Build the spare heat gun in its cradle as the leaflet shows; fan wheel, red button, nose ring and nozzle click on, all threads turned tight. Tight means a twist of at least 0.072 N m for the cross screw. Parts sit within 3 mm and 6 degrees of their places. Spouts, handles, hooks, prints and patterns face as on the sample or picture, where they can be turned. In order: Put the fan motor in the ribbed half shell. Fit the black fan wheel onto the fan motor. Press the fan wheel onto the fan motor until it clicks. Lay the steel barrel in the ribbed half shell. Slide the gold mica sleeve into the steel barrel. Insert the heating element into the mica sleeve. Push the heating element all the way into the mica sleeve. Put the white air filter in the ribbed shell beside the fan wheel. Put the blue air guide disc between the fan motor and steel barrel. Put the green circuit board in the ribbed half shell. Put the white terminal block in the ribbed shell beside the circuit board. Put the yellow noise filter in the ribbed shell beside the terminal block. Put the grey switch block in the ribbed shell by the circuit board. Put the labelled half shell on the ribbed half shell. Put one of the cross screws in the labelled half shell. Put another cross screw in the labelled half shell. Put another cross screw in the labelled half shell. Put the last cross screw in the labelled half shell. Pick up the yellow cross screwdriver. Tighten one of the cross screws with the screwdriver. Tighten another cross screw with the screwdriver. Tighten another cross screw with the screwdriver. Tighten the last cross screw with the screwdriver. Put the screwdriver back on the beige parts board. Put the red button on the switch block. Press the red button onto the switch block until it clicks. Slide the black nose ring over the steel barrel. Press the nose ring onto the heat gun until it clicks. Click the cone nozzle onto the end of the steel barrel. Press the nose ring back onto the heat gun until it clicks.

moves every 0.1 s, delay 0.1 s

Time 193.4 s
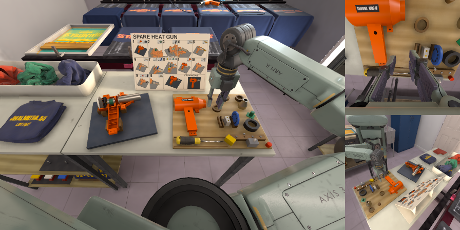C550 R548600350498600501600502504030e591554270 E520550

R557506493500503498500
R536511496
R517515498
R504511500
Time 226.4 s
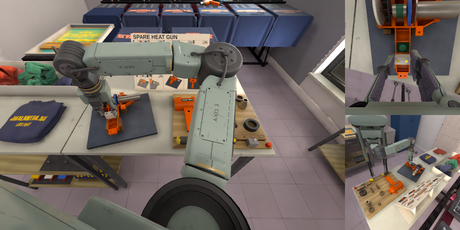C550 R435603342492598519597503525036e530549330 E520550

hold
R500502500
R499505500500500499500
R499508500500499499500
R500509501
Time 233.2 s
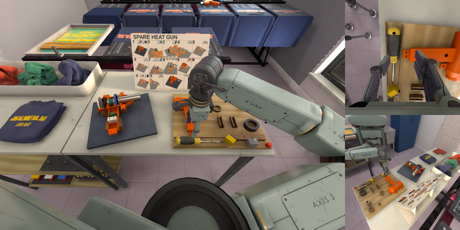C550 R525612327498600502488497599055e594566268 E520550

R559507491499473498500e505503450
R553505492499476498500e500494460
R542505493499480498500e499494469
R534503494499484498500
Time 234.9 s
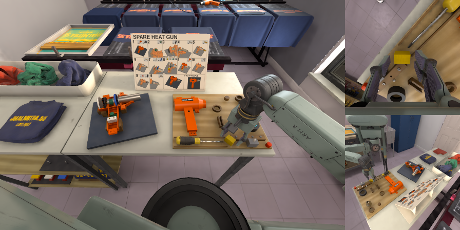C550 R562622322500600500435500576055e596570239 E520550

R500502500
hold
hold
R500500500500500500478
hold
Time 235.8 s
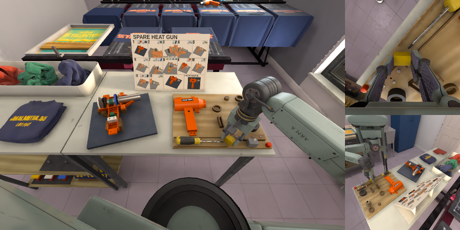C550 R562623322500600500435500576036e596571239 E520550

hold
R500499500500500500496
hold
R500500500
hold
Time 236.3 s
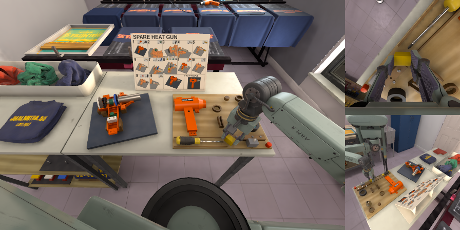C550 R562623322500600500435500576036e596571239 E520550

hold
hold
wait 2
R500497500
R500492500
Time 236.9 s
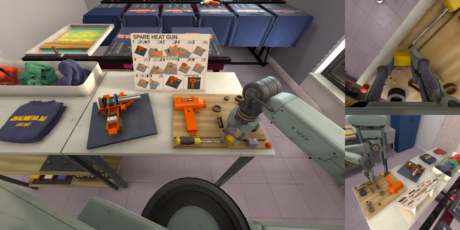C550 R562623322500600500435500576036e596571239 E520550

R500485500
R500479500
R499474500
R494472500500498500500e496474502
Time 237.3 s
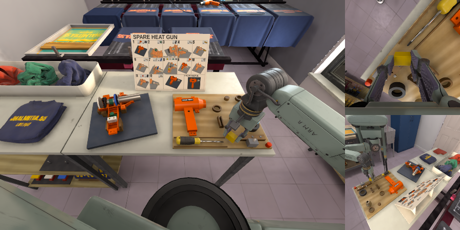C550 R562615322500600500435500576036e596568239 E520550

R475478503500493500500e495467511
R454487506500488500500e496476527
R440495507500485500500e497486540
R433499507500483501500e495490549
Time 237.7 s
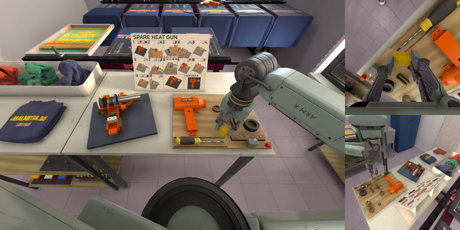C550 R551607323501600500428500570036e595557245 E520550

R432499507500482501500
R432500507500482501500
R432500507500483501500e481497565
R431500508500483501500e474498568
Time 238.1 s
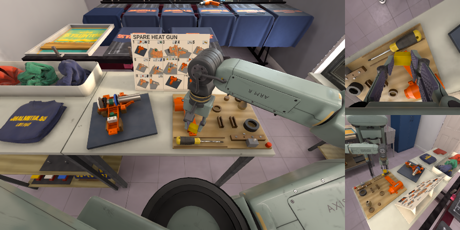C550 R518607327501600500411501546036e591552269 E520550

R431499508500482501500
R430499508500482501500
R432499507500483501500
R433500508500483501500
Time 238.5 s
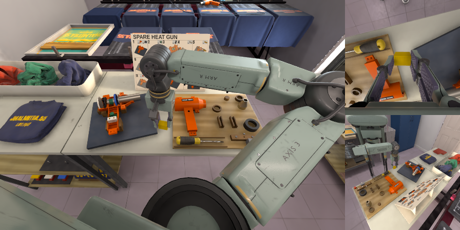C550 R488606330501600500402501520036e576549298 E520550

R432500508500482501500
R433499508500483501500
R435499507501483501500
R441500507501485501500
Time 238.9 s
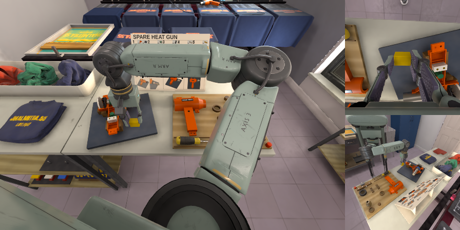C550 R462606333501600499400501498036e551547320 E520550

R452500506501488501500
R462500505500490501500
R476500504500494501500
R485500503500496501500
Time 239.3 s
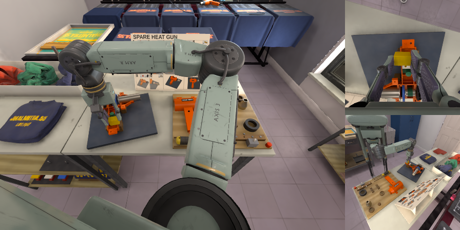C550 R440606335501600499402501478036e531548329 E520550

hold
R498500500
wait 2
R500501500
R500503500
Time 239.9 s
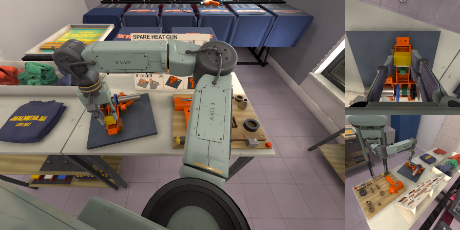C550 R436605335500600499403500475036e527548330 E520550

R500506499
R500508498500499500500
R500509498
R500508499
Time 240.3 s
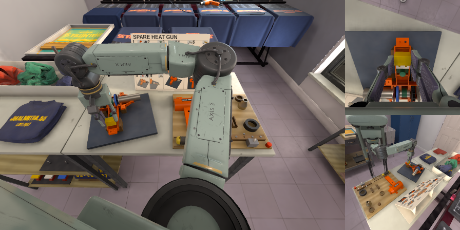C550 R436608335500600499403500474036e527549331 E520550

R500507500
R500507500
R500507500
R500507500
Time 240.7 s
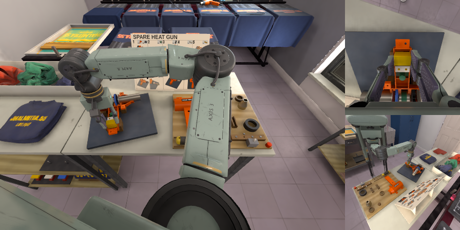C550 R436611335500600499403500474036e527551331 E520550

R501508500
R501509500499500499500
hold
hold
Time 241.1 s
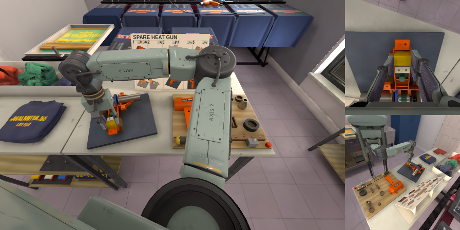C550 R436612335499600500403499474036e528551331 E520550

R500506501
R500504501
R500499501
R501494500
R500488500
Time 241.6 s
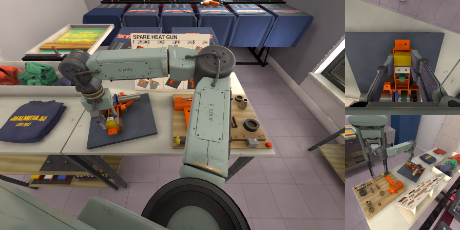C550 R436611335500600499403499474036e527551331 E520550

R500485500
R500489500
R500493500
hold
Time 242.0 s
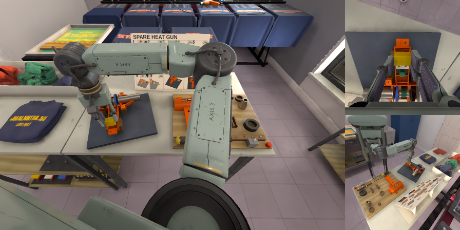C550 R436607335500600499403500474036e527549330 E520550

R500499500
hold
hold
R500502500
R500503500
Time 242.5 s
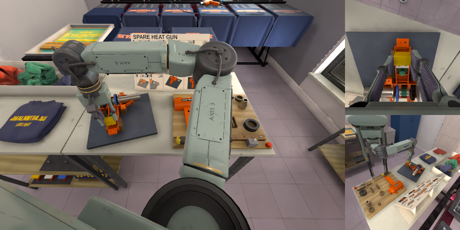C550 R436606335500600499403500474036e527548330 E520550

R500506500
R500508500
R500509500
R500508501
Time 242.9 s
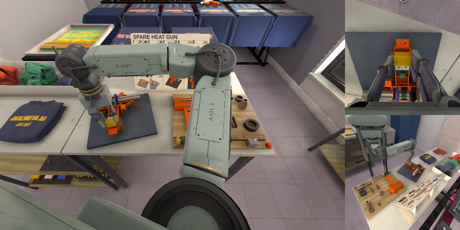C550 R436608335500600499403500474036e527550331 E520550

R500507501
R500507500
R500507499
R500507500
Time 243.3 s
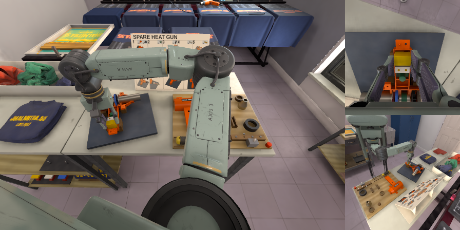C550 R436612335500600499403500474036e527551331 E520550

R500506500499500500500
R500504500
hold
hold
R500501500500500500510
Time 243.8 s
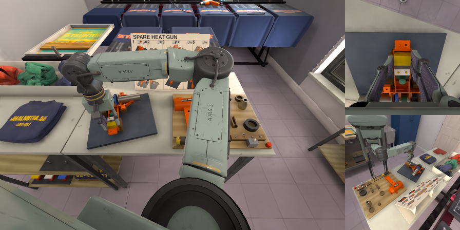C550 R436614335500600498403500474036e527552332 E520550

hold
hold
hold
hold
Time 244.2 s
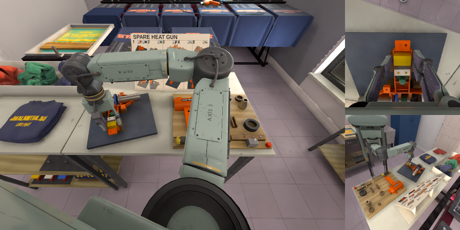C550 R436614335500600498403500474046e527552332 E520550

hold
R500496500
R501490500
R504484500500502500500
R509480499500506500500
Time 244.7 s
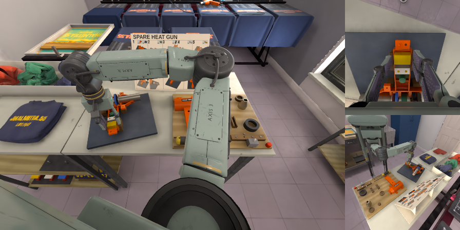C550 R437612335500600499403500474046e527551331 E520550

R521482498500514499500e519483489
R535488496500523499509e533488485
R549495495500533500500e548502482
R559501493500540500500e557506475
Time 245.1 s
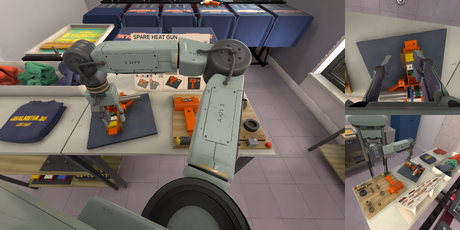C550 R446605334500600499400500495046e536546327 E520550

R564504493500543499500
R566504493500544499500
R566504493500545499500
R568504492499546499500e553510449
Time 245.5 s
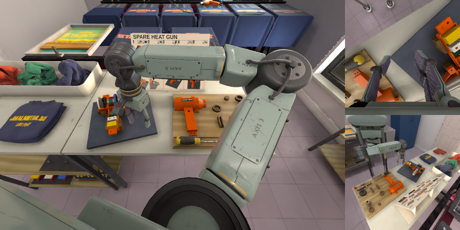C550 R473605331500600500416500554055e561546312 E520550

R565504492499544499500e548516448
R566505493500545499500
R567504493500545499500
R566504493500544499500
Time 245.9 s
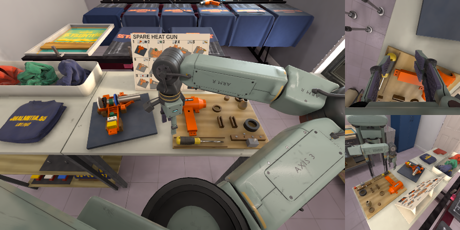C550 R502607327500600499471500596055e583550286 E520550

R566504493500544499500
R566504493500544499500
R567504493499545499500
R567504493499544499500
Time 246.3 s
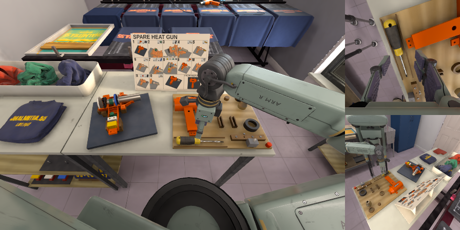C550 R531609324499600500537500593055e592550257 E520550

R566504493500544499500
R565504493500544499500
R562504494500541499500
R557504495500537498500
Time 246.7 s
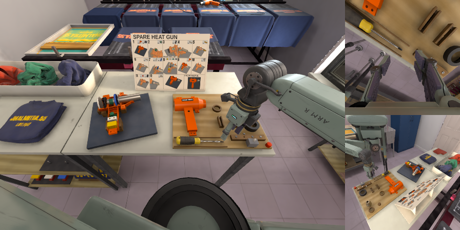C550 R560611321499600499587501550055e592549236 E520550

R545503496500530498500
R535502497500524499500
R523501498501515499500
R514501499500509499500
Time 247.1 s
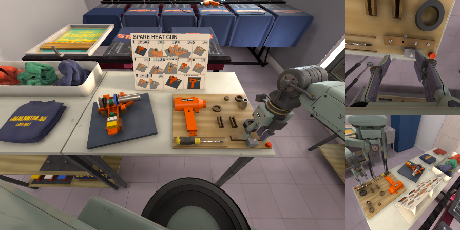C550 R580612318500600499600500505055e590548229 E520550

R506500500500504499500
hold
R500500500
hold
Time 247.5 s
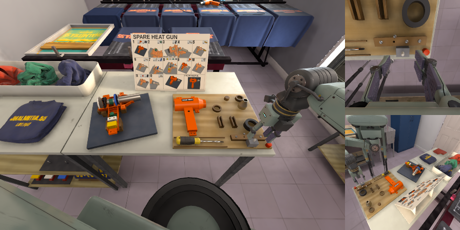C550 R584612318500600500600500496055e590548228 E520550

R500501500
R500507501
R501515503500500501500
R500520503
R500521502
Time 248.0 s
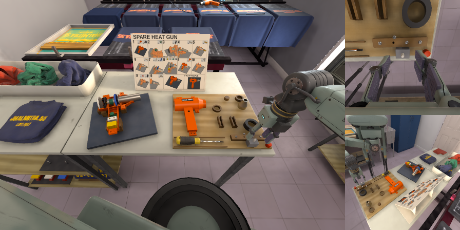C550 R584616319500600500600500496055e591550228 E520550

R500516500
R500510500
hold
R500501500
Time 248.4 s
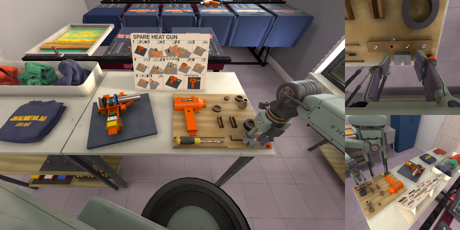C550 R584622319500600500600500496055e592553229 E520550

hold
R500500500500500500478
hold
hold
hold
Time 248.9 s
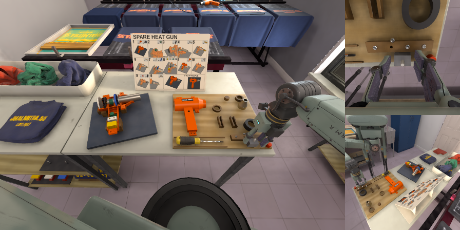C550 R584623319500600500600500496050e592553229 E520550

hold
hold
hold
R500500500500500500496
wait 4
R500497500
